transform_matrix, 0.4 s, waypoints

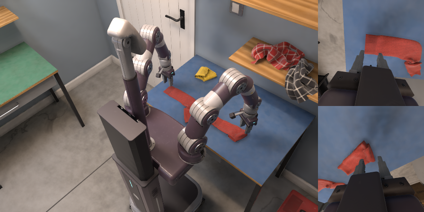R 412 -262 862, 0 1 -100, -43 -90 -1, 40. L 410 314 839, 0 -4 -100, 2 -100 4, 40. Base. Camera -427 -601 2066, 41 51 -76, 71 -70 -9
right matrix: 0.903 -0.430 0.000 0.412 -0.430 -0.903 0.006 -0.262 -0.003 -0.005 -1.000 0.862; gripper: 0.040
left matrix: 1.000 0.016 0.005 0.410 0.016 -0.999 -0.041 0.314 0.004 0.041 -0.999 0.839; gripper: 0.040
base: 0.000 0.000 0.000

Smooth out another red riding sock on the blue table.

right matrix: 0.903 -0.430 -0.002 0.412 -0.430 -0.903 0.006 -0.262 -0.004 -0.005 -1.000 0.861
left matrix: 0.999 0.033 0.002 0.409 0.033 -0.998 -0.053 0.322 0.000 0.053 -0.999 0.776
